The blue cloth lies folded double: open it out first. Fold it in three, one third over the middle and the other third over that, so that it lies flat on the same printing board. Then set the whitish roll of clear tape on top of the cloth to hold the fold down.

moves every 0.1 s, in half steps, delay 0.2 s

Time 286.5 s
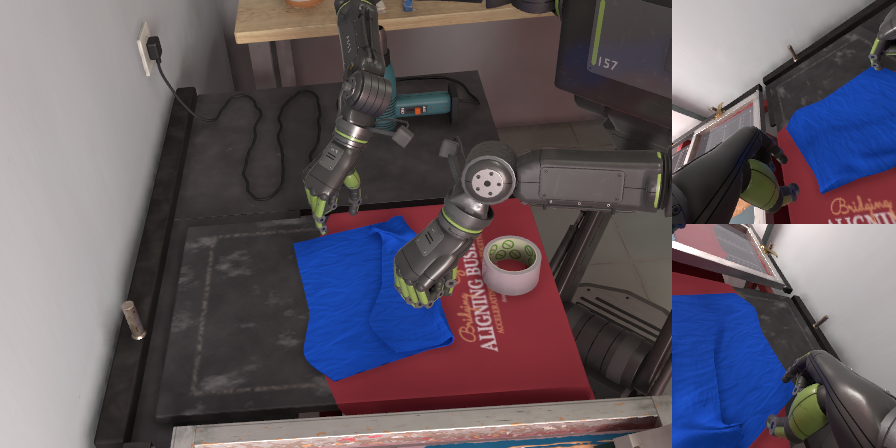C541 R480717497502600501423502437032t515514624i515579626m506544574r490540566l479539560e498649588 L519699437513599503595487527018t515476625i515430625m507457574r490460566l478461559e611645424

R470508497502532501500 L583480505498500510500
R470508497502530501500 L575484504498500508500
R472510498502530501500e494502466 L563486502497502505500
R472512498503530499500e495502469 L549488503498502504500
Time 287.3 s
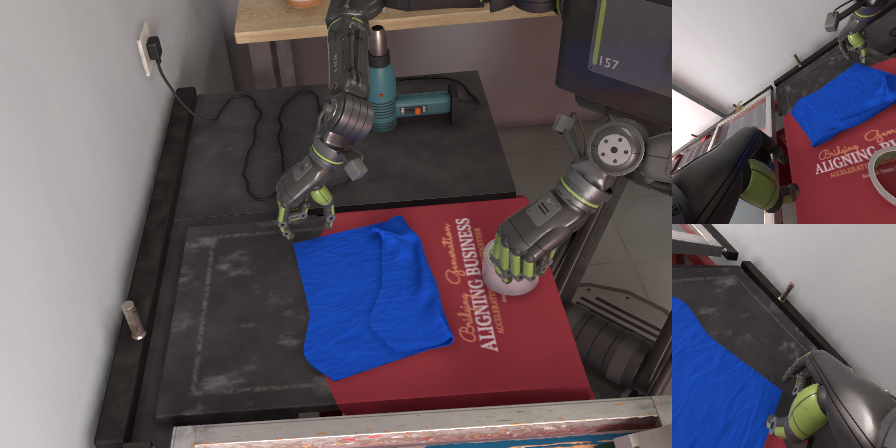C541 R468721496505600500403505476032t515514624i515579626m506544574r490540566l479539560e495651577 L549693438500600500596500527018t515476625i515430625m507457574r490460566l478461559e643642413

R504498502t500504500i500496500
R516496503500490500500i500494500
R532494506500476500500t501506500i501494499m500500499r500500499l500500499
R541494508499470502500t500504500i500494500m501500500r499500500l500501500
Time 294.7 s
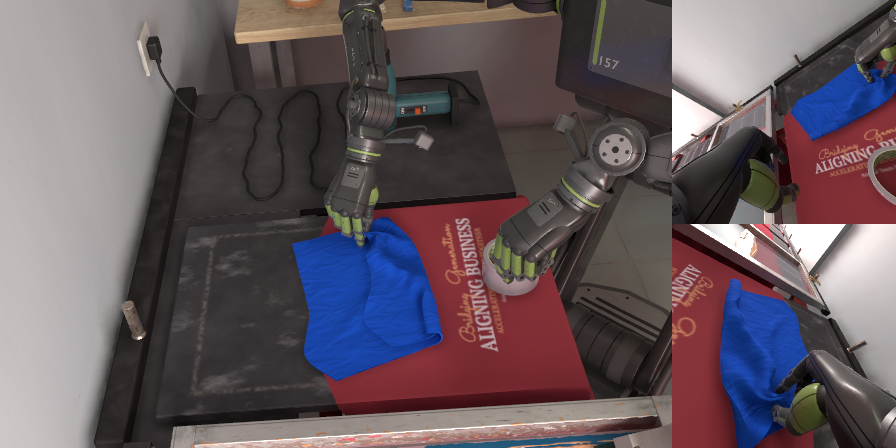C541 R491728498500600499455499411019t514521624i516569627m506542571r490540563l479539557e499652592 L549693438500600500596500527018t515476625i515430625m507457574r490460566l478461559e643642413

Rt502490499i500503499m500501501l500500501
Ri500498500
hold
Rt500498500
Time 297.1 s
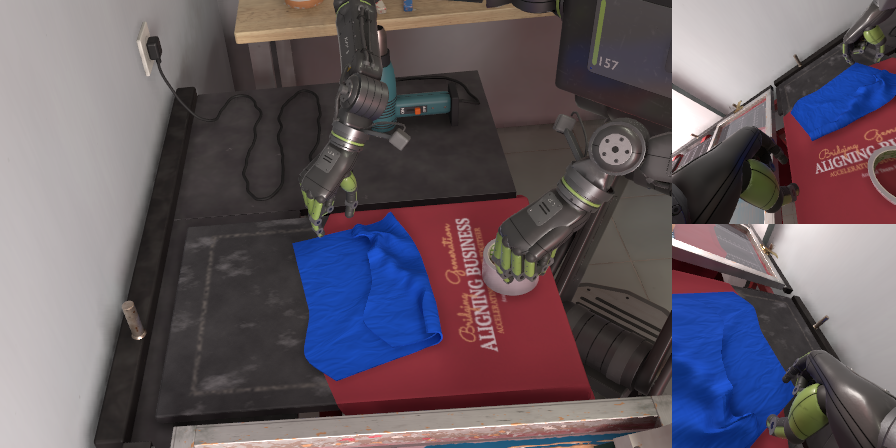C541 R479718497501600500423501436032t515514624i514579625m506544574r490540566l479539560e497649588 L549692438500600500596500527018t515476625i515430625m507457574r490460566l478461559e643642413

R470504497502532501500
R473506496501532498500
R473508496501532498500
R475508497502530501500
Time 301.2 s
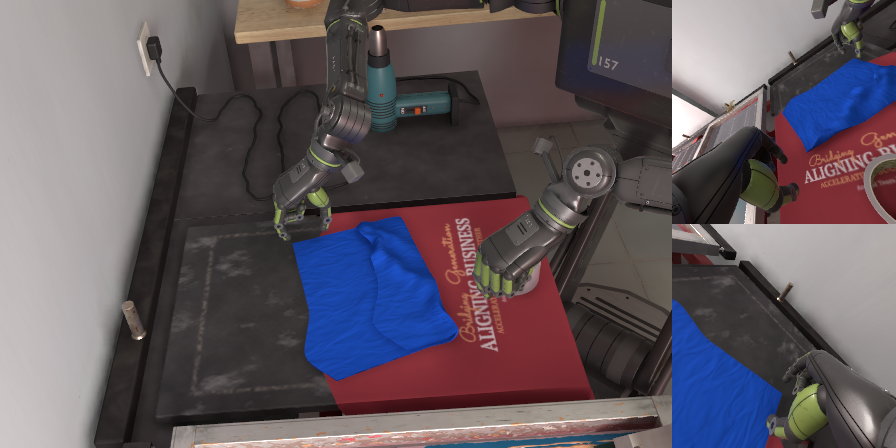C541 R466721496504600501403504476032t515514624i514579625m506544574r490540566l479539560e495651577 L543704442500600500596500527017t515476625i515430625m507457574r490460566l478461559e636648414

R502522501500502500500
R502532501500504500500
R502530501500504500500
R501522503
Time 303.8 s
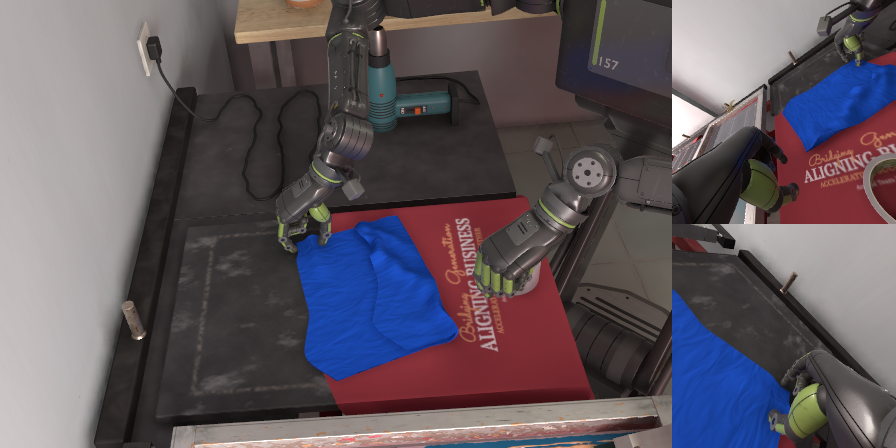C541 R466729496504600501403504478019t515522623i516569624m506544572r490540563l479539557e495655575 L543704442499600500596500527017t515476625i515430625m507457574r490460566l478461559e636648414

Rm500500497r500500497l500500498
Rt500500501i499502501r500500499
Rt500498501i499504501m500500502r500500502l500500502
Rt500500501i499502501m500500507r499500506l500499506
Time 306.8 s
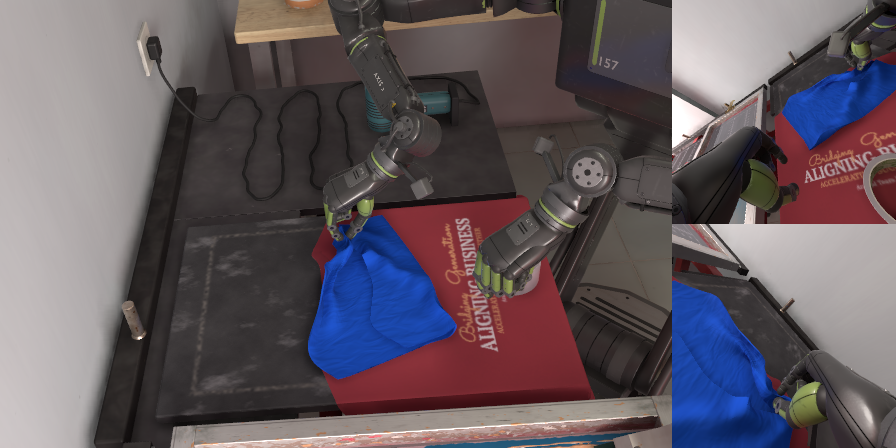C541 R487722494480598504406482472000t515538623i517556624m507545563r490543556l478542551e495656569 L543704442500600500596500527017t515476625i515430625m507457574r490460566l478461559e636648414

R523520546503494512500
R512522541502496510500
R505518527502496505500
hold
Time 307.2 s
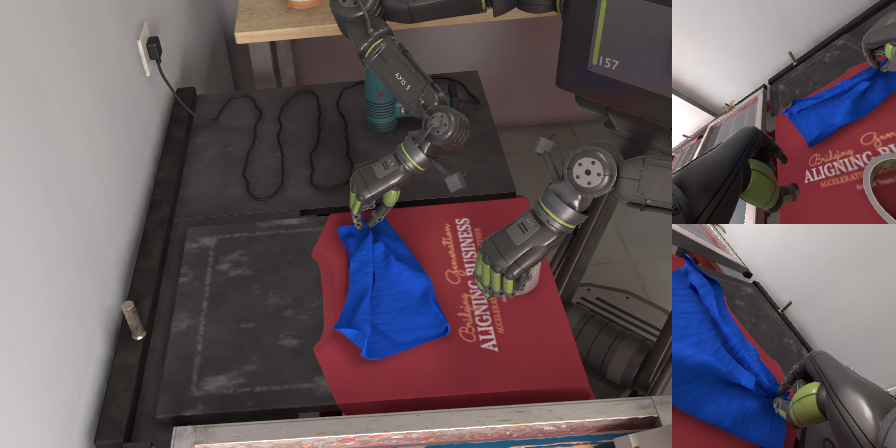C541 R493725503471595504409473467000t515538623i517556624m507545563r490543556l478542551e496659574 L543704442499600500596500527017t515476625i515430625m507457574r490460566l478461559e636648414

hold
hold
hold
hold
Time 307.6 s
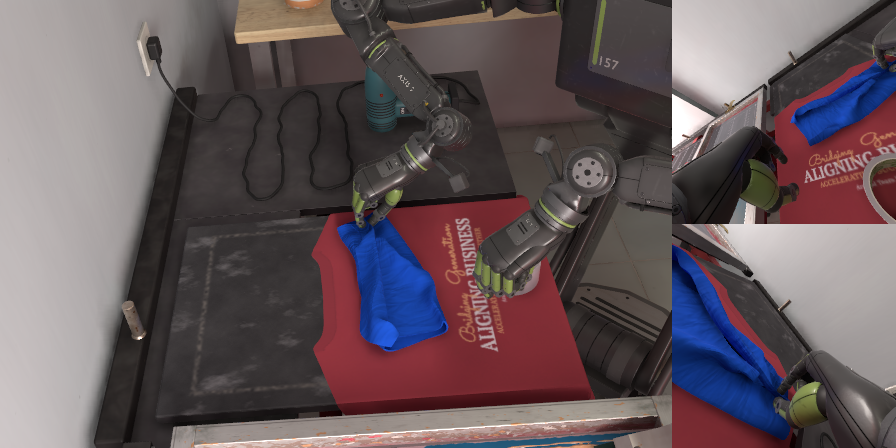C541 R493727505469595504410472466000t515538623i517556624m507545563r490543556l478542551e496659575 L543704442499600500596500527017t515476625i515430625m507457574r490460566l478461559e636648414

hold
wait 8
R501498503
R501496503t500503499i500497499m500500502r500499502l500499501
R502494501t500488501i499512501m500499504r500498507l501499502
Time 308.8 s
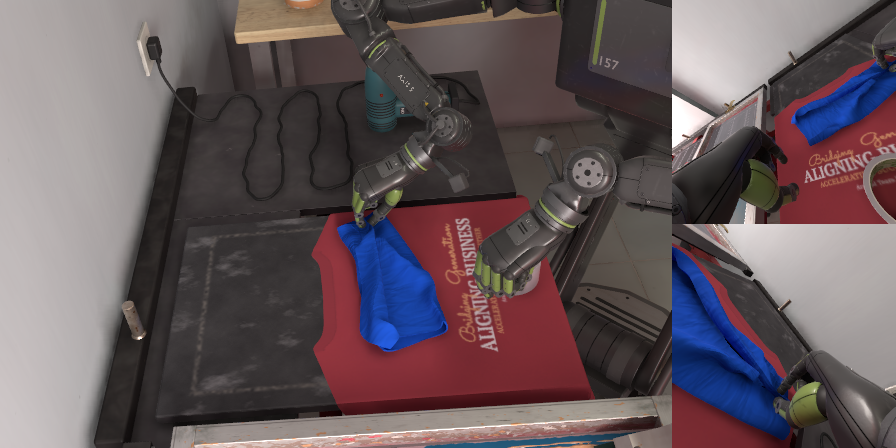C541 R493727505469595504410472466000t515538623i517556624m507545563r490543556l478542551e496659575 L543704442499600500596500527017t515476625i515430625m507457574r490460566l478461559e636648414

R502494501t500478501i498522501m499499509r500498506l501498507
R502492501t500477501i499524501m499499506l501499505
R503486499i499514500r500500502l500499503
R501474498t500491500m500500504r500500502l500500502
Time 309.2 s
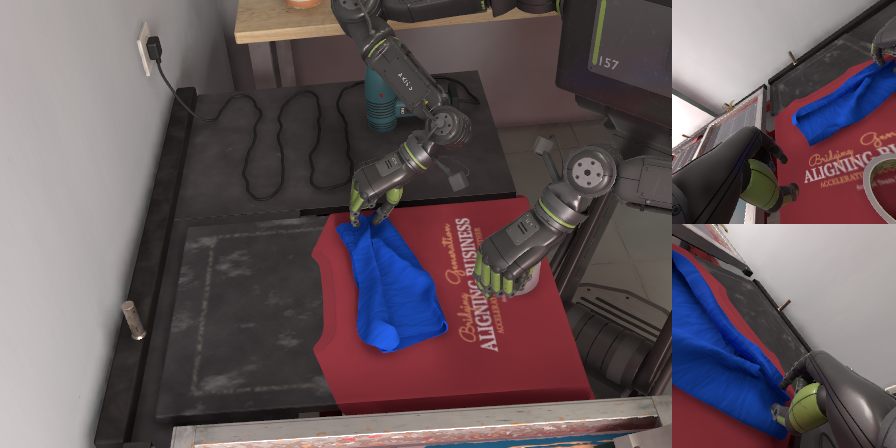C541 R493726506469595504410472466023t515521624i515575626m506544570r490540562l479540556e496659575 L543704442499600500596500527017t515476625i515430625m507457574r490460566l478461559e636648414

R497464497499500497500t500497500r500500502
R494464489501502489500r500500502l500500502
R494472480501504478500t500501500r500500502
R494478471502504472500e495476496
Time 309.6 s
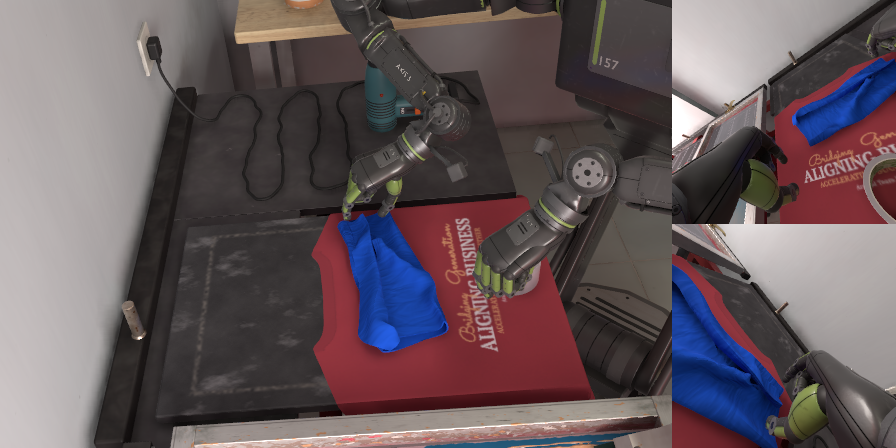C541 R493720505473596505409476466033t515513624i515580625m506544574r490540564l478540558e495656577 L543704442499600500596500527017t515476625i515430625m507457574r490460566l478461559e636648414

R493482468500504471500e496476489
R491484467500504471500
R489488466502504472500
R491492463502504472500
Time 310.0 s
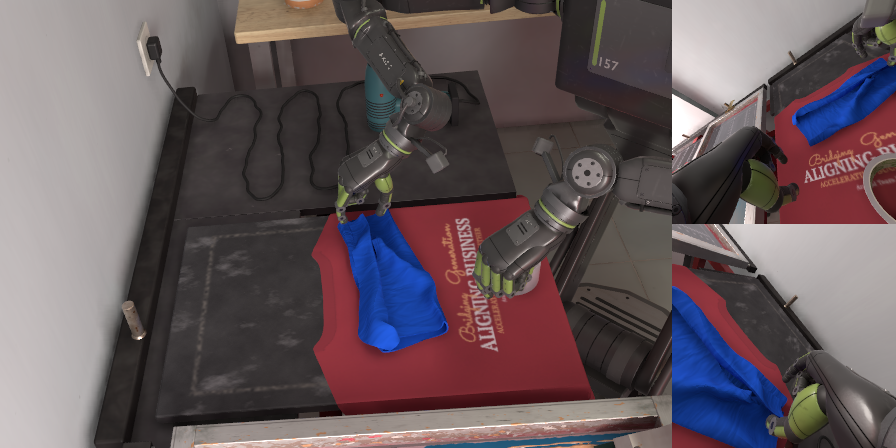C541 R491716498495600506405497469033t515514624i515580625m506544574r490540566l478540559e495651575 L543704442500600500596500527017t515476625i515430625m507457574r490460566l478461559e636648414

R492496461500504471500
R491496463500504471500
R493496468500504476500
R496496480500502487500
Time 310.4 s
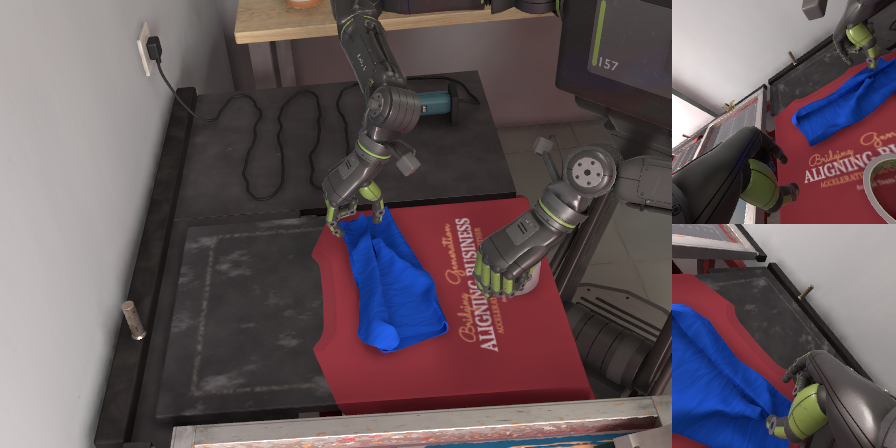C541 R490716491514599507405516471033t515514624i515580625m506544574r490540566l478540559e494650571 L543704442499600500596500527017t515476625i515430625m507457574r490460566l478461559e636648414

R501498494500500496500
hold
hold
R503494508500500504500 L477500498501496498500t500506499i500494500
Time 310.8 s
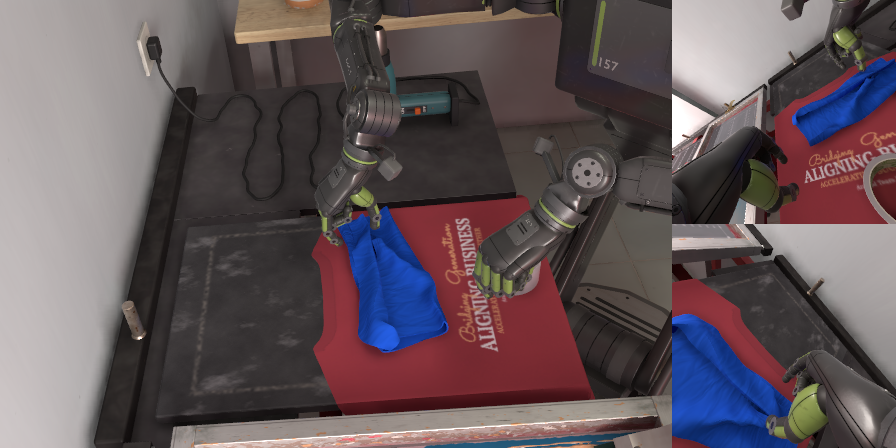C541 R489715487524597507407525472033t515514624i515580625m506544574r490540566l478540559e494650568 L543704442499600500596500527017t515476625i515430625m507457574r490460566l478461559e636648414

R503488512499500506500 L447504495504490495500t500515499i500485500
R504484515497500505500 L426508494505488494500t500514500
R505482518497500505500 L413510493505486494500
R504480520498500508500 L408512495506484496500
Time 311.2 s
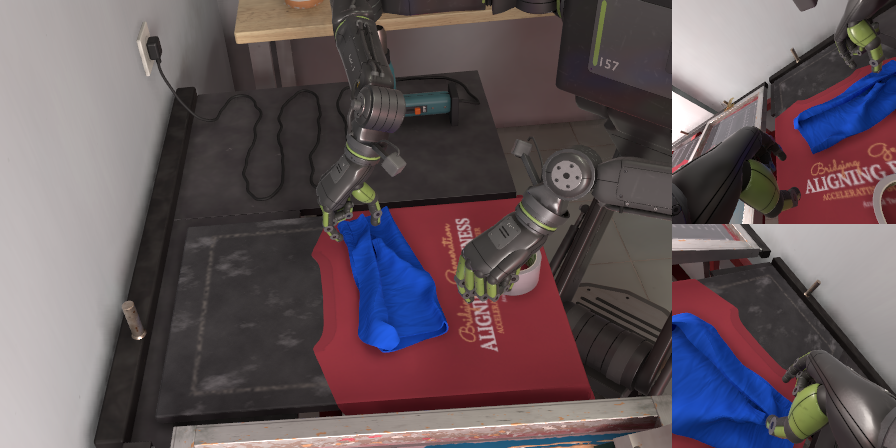C541 R489714489521598506406521472033t515514624i515580625m506544574r490540566l478540559e494650570 L533705441503600503594496533035t515487624i515418625m507457574r490460566l478461559e626649417

R506478520498500508500 L408514495506484496500
R509476524498500510500 L413520493505484494500
R508474526498500510500 L420528492504484495500
R507474523498500510500 L430530494503486497500
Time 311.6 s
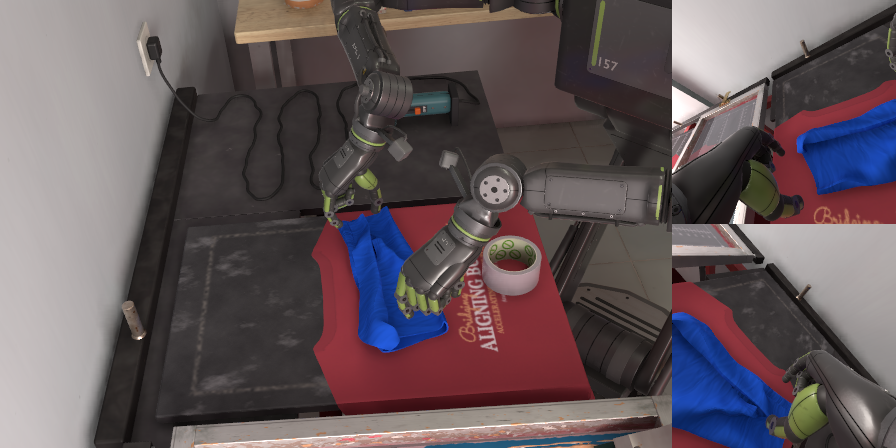C541 R490709494514599504405515472033t515514624i515580625m506544574r490540566l478540559e495648575 L512709440508599509590489543040t515491625i515415625m507457574r490460566l478461559e606651428

R507476519498500510500 L443530496503490497500
R508482517 L456524495503492497500
R508486512498498504500 L469518495503492499500
R504492506 L486510498
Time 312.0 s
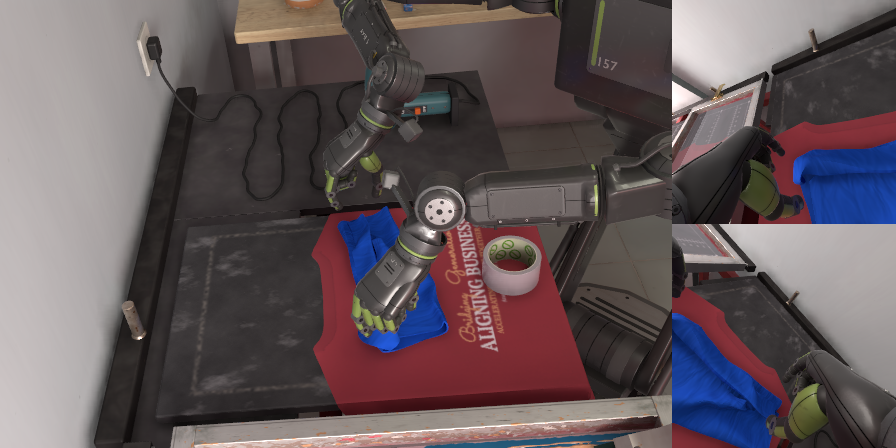C541 R490705498508600502404508472033t515514624i515580625m506544574r490540566l478540559e495647580 L498716440510599513585484550040t515491625i515415625m507457574r490460566l478461559e592656443

hold
L503498499
hold
hold
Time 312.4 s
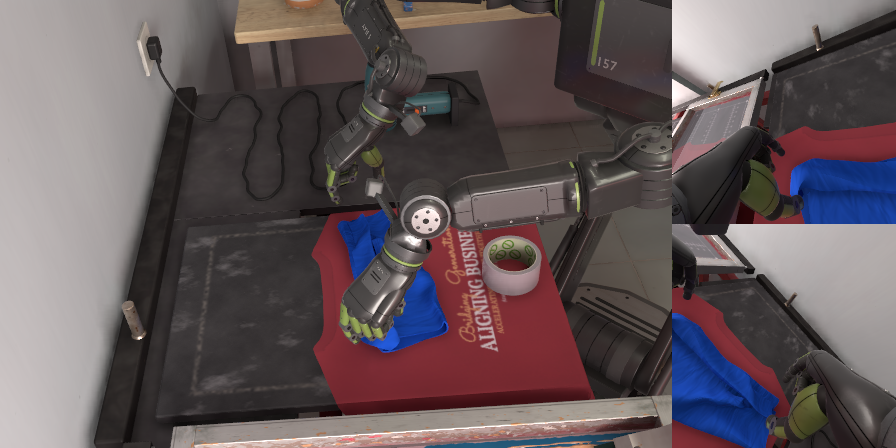C541 R490704499507600502405507471033t515514624i515580625m506544574r490540566l478540559e496647581 L496717439510598514584484552040t515491625i515415625m507457574r490460566l478461559e589657447

L510510511t500505500i500495500
L517522521
R504496502 L515530516
L509530509
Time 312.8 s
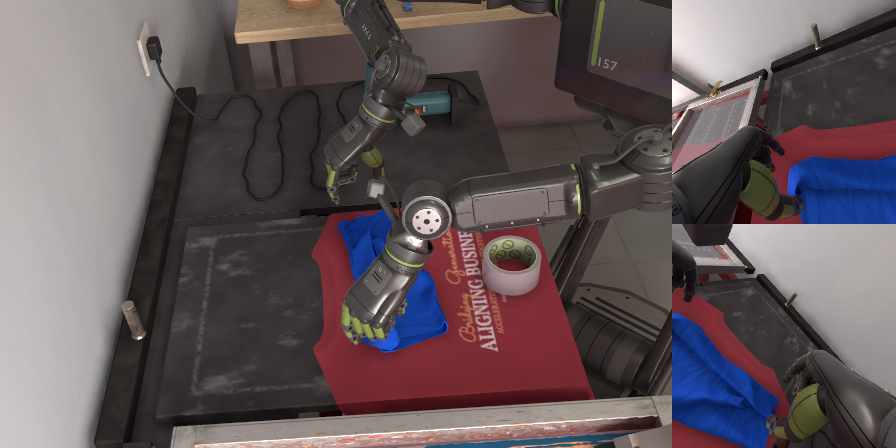C541 R490704499507600502405507471033t515514624i515580625m506544574r490540566l478540559e496647581 L497719441510599514584484552043t515493625i515413625m507457574r490460566l478461559e590657447

L505528503
L505524503
L509514504
L511504505
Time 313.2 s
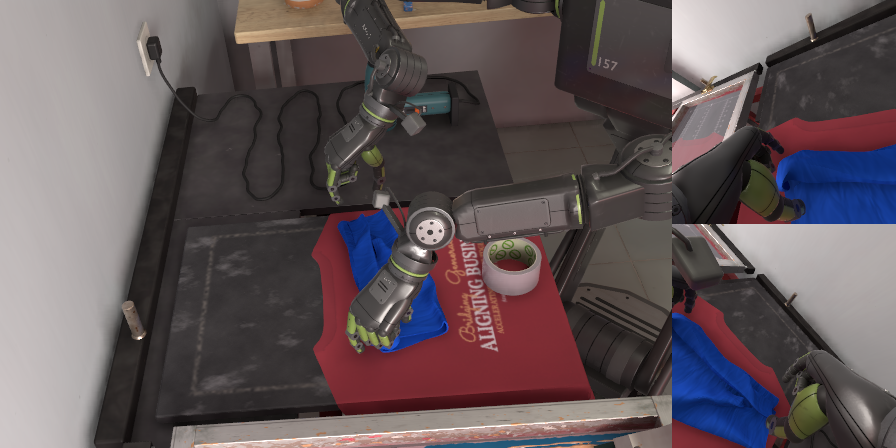C541 R491704499507600502405507471033t515514624i515580625m506544574r490540566l478540559e496647581 L498726442510599514584484552047t515496625i515411625m507457574r490460566l478461559e591661446

L515500507
L519498511
L521496512
L521494512
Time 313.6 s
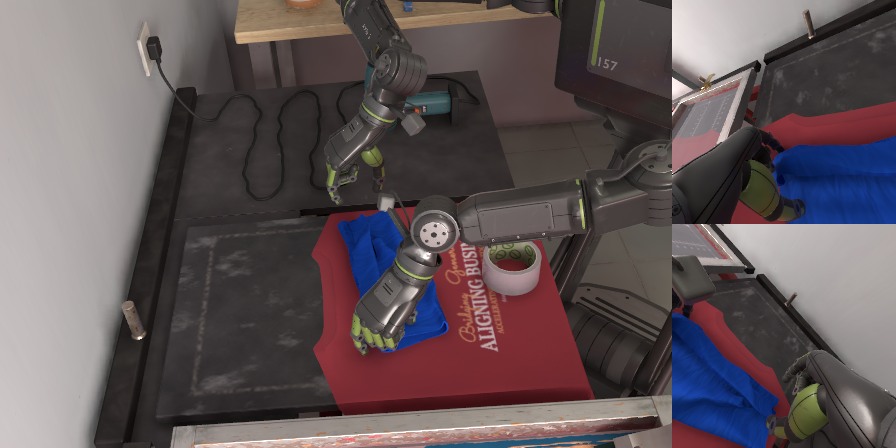C541 R490704499507600502405507471033t515514624i515580625m506544574r490540566l478540559e496647581 L501728444510599514584485552048t515496625i515410625m507457574r490460566l478461559e593662443

L517488510
L514482509e509500491
L514476509e513506491
L516472508e512500488
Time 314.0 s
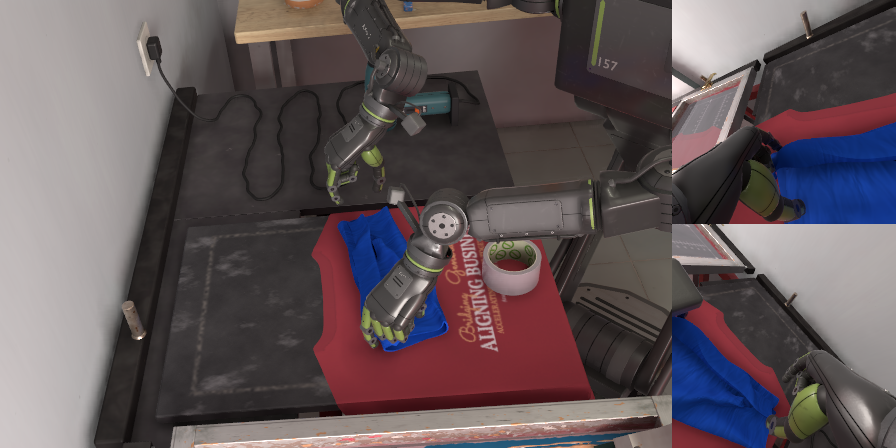C541 R491704499507600502405507471033t515514624i515580625m506544574r490540566l478540559e496647581 L504726446510599514584485552047t515496625i515410625m507457574r490460566l478461559e596661440

L515470507
L513472506
L509482504
hold
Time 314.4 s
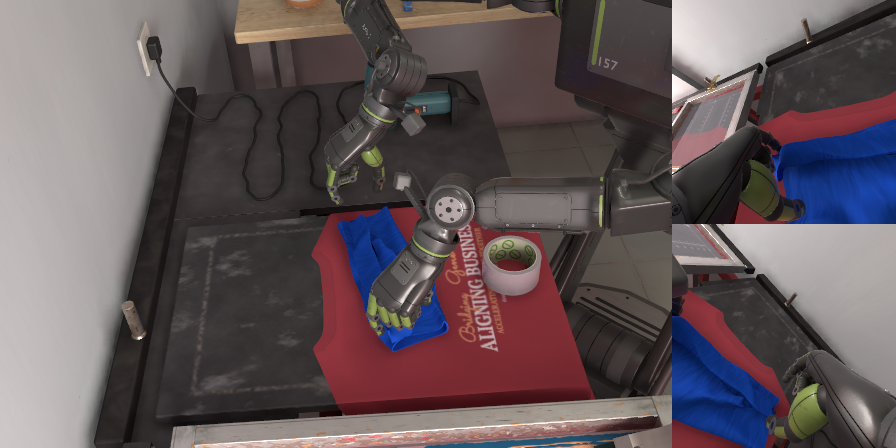C541 R491704499507600502405507471033t515514624i515580625m506544574r490540566l478540559e496647581 L507720448510599514584485552047t515496625i515410625m507457574r490460566l478461559e598660436

L504498500
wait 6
L500498500502502501500t500497500i500506501
L499500497t500496500
L499500497i500505500
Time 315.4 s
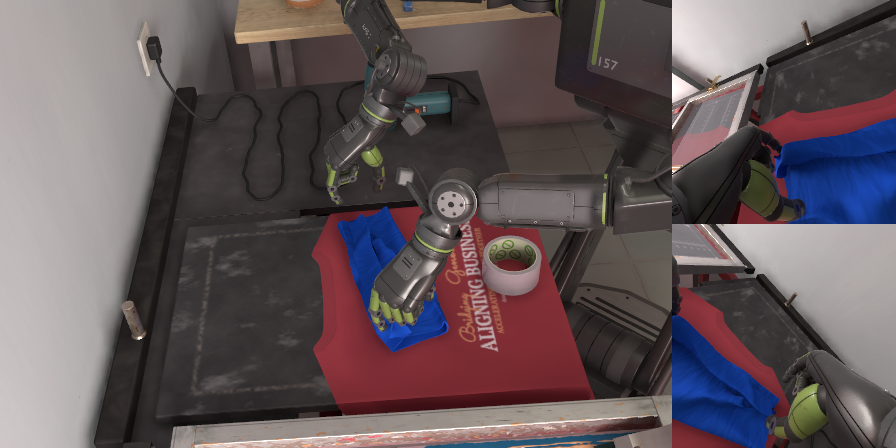C541 R490704499507600502405507471033t515514624i515580625m506544574r490540566l478540559e496647581 L507720448510599514584484552047t515496625i515410625m507457574r490460566l478461559e599659436

L498500499t500497500i500503500
L498500499t500497500i500503500
L498500499t500497500i500505500
L498498499t500497500
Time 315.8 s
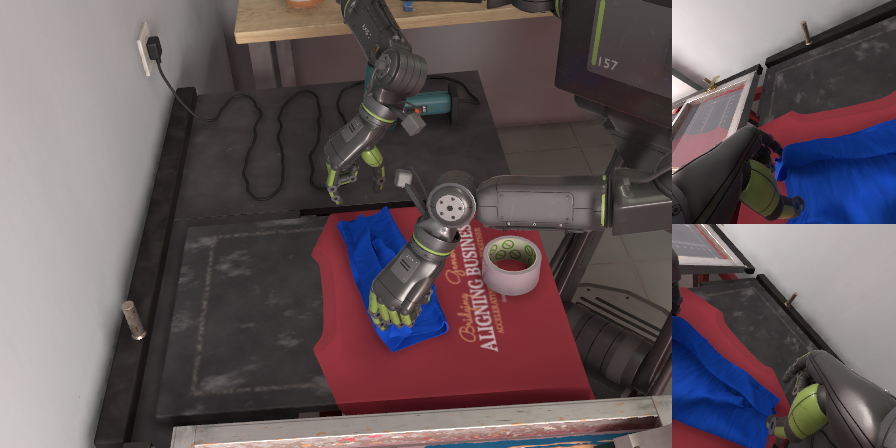C541 R490704499507600502405507471033t515514624i515580625m506544574r490540566l478540559e496647581 L506720447510598515585484551040t515492625i515417626m507457574r490460566l478461559e598660437

L499498497t500497500i500505500
L499498497t500497500i500505500
L498500499t500496500i500506500
L498500499t500496500i500506500
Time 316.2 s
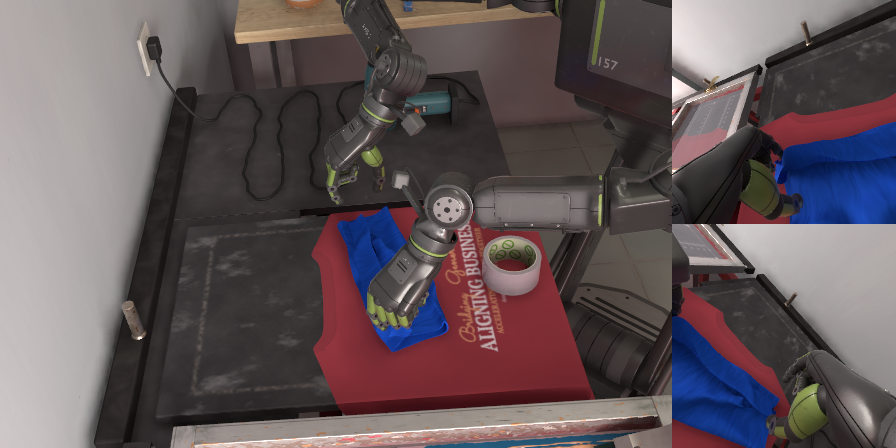C541 R490704499507600502405507471033t515514624i515580625m506544574r490540566l478540559e496647581 L505721447510598515585484551034t515488625i515422626m507457574r490460566l478461559e597660438

L499500497t500496500i500506500
L499498497t500496500i500506500
L498498499t500495500i500506500
L498498499t500495500i500506500
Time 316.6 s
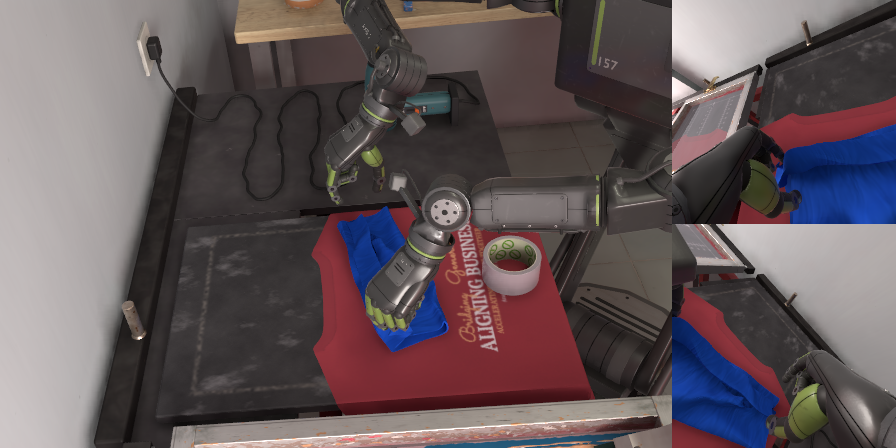C541 R490704499507600502405507471033t515514624i515580625m506544574r490540566l478540559e496647581 L504721446510598515585484551026t515484625i515430626m507457574r490460566l478461559e596660439

L499500497t500495500i500507500
L499500497t500495500i500507500
L499498497t500494500i501507500
L499498497t500494500i501507500
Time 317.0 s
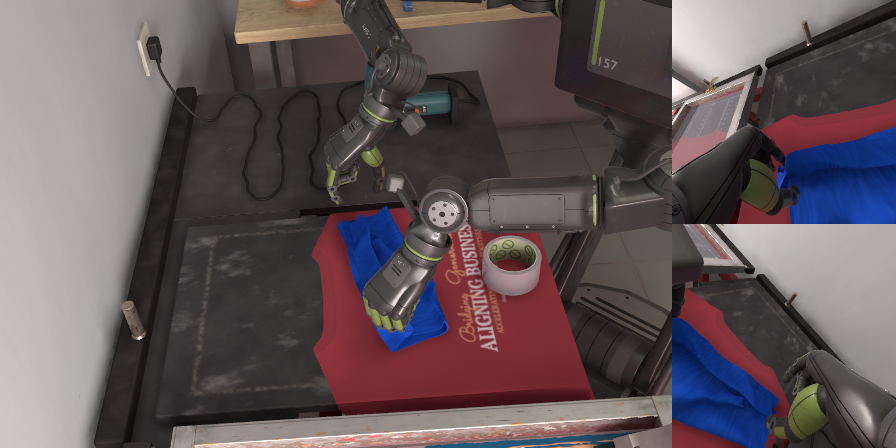C541 R490704499507600502405507471033t515514624i515580625m506544574r490540566l478540559e496647581 L503721446510598515585484551016t515478625i515437626m507457574r490460566l478461559e596660440

L498498499t500494500i501507500
L498498499t500494499i501507499
L498498499t500494499i501508498
L498500499t500494500i501507498
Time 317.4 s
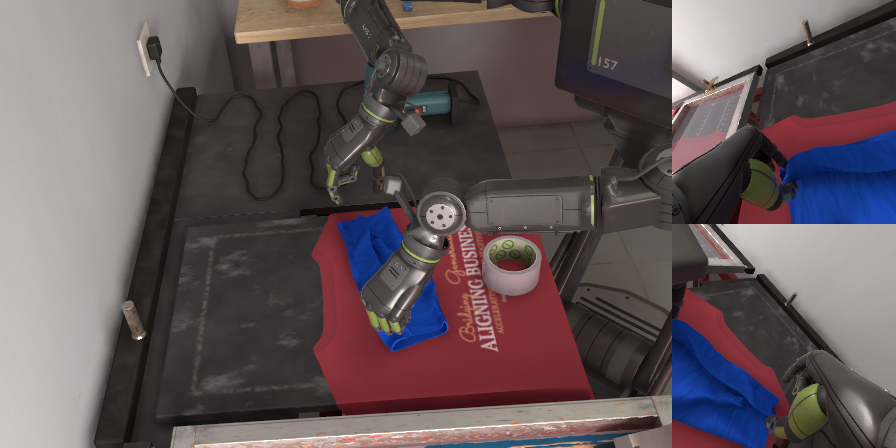C541 R491704499507600502405507471033t515514624i515580625m506544574r490540566l478540559e496647581 L502722445510598515585484551006t515472625i516445626m507457574r490460566l478461559e595660441

L498500499
L499498497t500498500i500502500
Lt501491498i501508498m500500499r500500499
Lt502486496i503513495m500500497r500500497l501500497
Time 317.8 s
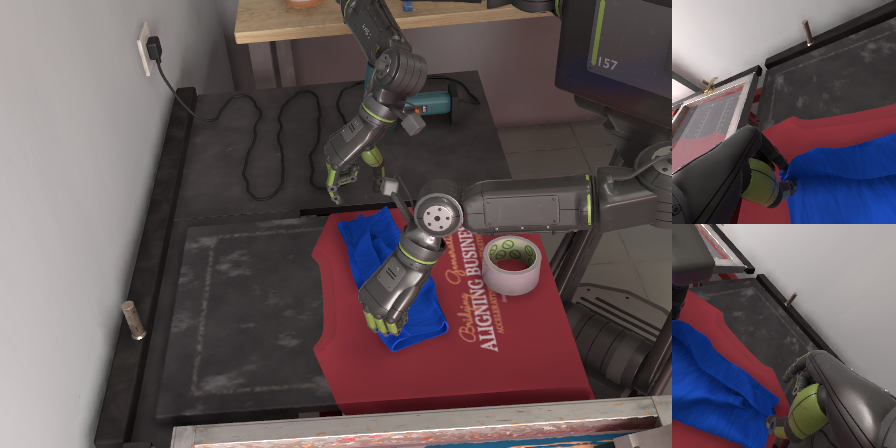C541 R490704499507600502405507471033t515514624i515580625m506544574r490540566l478540559e496647581 L501722445510598515585484551003t514470625i517448626m507457574r490460566l478461559e594661442

Lt502482494i503517493
Lm500500497r500500497
Lm500500497r500500497l501499497
Lm500500497
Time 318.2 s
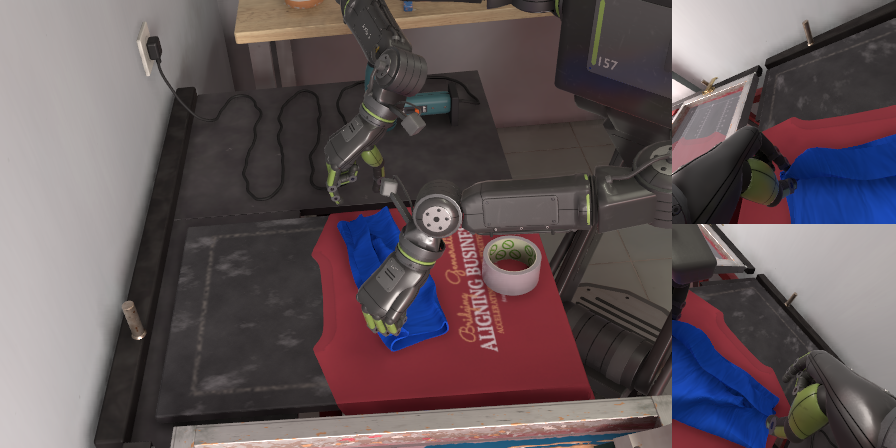C541 R490704499507600502405507471033t515514624i515580625m506544574r490540566l478540559e496647581 L501722445510598515585484551000t516468625i519449626m507457572r490460564l479461557e594661442

Lm500500497r500500497
Lm500500497r500500497l500500498
R502498501 L504496500m500500497l500500498
R500500509501494503500 L508484502497506503500m500500497r500499497l500500498
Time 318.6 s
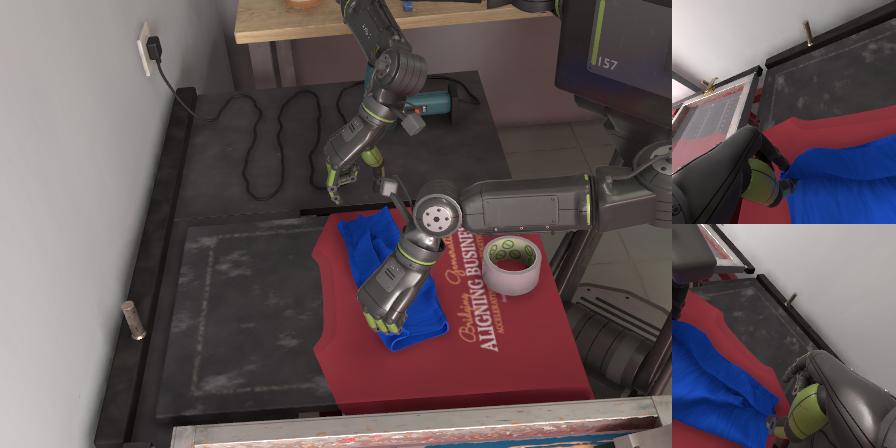C541 R490704499507600502405507471033t515514624i515580625m506544574r490540566l478540559e496647581 L501722445510598515585484551000t515468625i518450625m507457568r490460560l479460554e594660442

R498502519502484501500 L514470504494514504500m500500497l500499498
R496500522500480500500 L516460503491518505500m500499498
R495500520498480499500 L519458502491518505500r499499499
R496500514500482500500 L522458501493518506500m500499499l500499499
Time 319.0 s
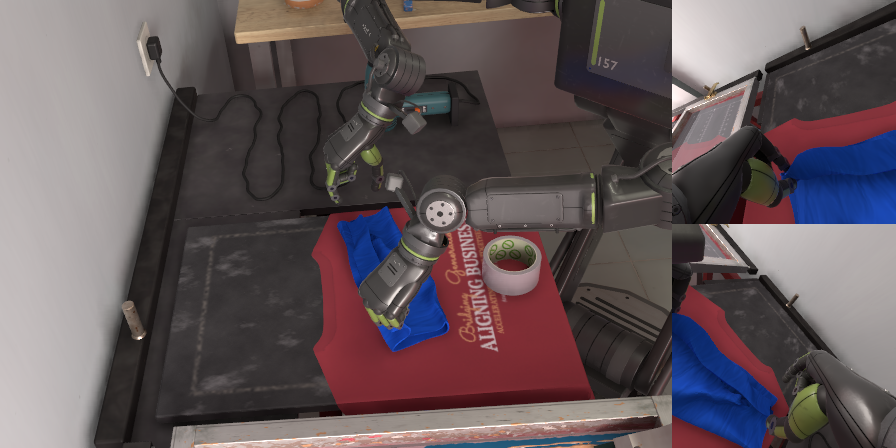C541 R490705502506600503407507464033t515514624i515580625m506544574r490540566l478540559e497647587 L502718445509599511588487545000t515468625i518450625m507456564r490459557l479459552e597658437

R497500505500486500500 L522460499494520504500m500499499r500499499
R499500502500492500500 L520464496494518504500r500498499
R499500502500494500500 L517472497494514504500
R501498503 L512482499
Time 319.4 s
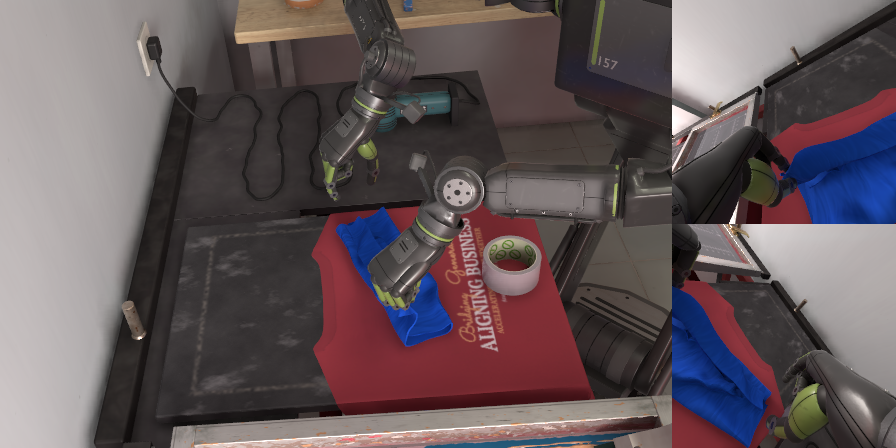C541 R488705504506600504412507453033t515514624i515580625m506544574r490540566l478540559e498647591 L506710445506600504594493535001t516468625i518450625m507455563r490458556l478458551e601654433

hold
hold
hold
hold
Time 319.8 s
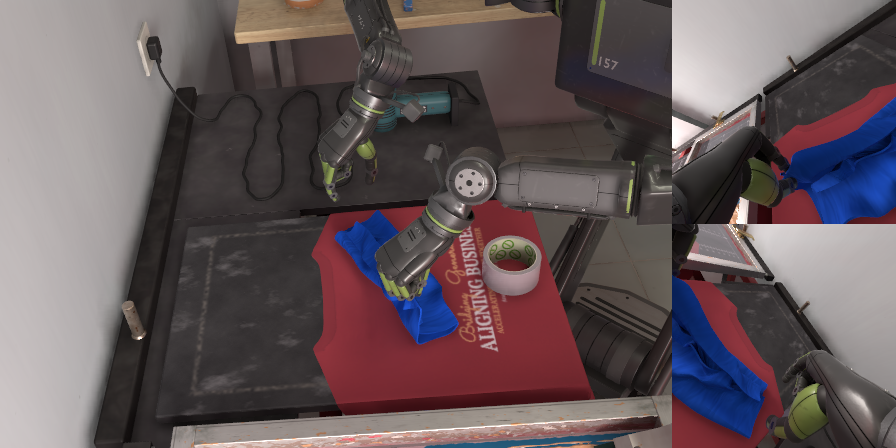C541 R488705505506600504413507451033t515514624i515580625m506544574r490540566l478540559e499647592 L508707444505600501596495529001t516468625i518449626m507455563r490457556l478458551e604652430

hold
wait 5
R503502499499500502500t500501500i500499500
R508518493496500509500t500505500i500490500
R513536486490502517500i500495500e495508487
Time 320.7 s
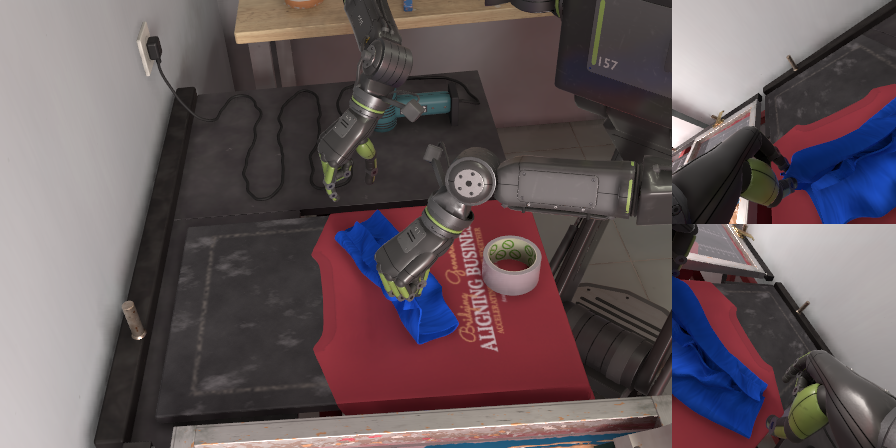C541 R488706504505600504413506451032t515514624i515580625m506544574r490540566l478540559e499647592 L508707444505600501596495529001t516468625i518449626m507455563r490457556l478458551e604653430

R515546483488504521500t500505500i500495500e494520480
R515550483488504521500t500504500i500496500e494530475
R514552489490502517500t500504500e496528476
R510550492493500510500t500504500
